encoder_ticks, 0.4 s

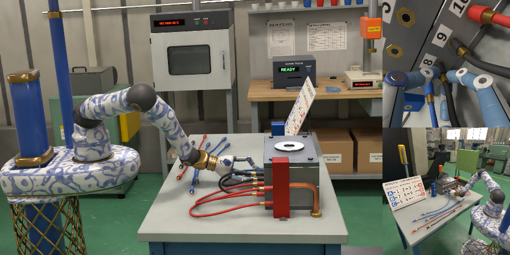R joints 47 69 40 116 -8 -61 141, 667 -98 877, 95 -10 -30, -30 3 -95, 7, tips 0 -19 144, 6 5 143, -7 4 143. Torso joints 556. Base. Camera 523 -1819 1525, -4 97 -26, 100 3 -6
2583,2832,2505,3369,1954,1355,3654,7,0,-19,144,6,5,143,-7,4,143,556,0,0,2048

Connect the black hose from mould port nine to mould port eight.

2584,2831,2506,3367,1952,1358,3654,11,0,-21,144,8,6,143,-8,4,143,557,0,0,2048
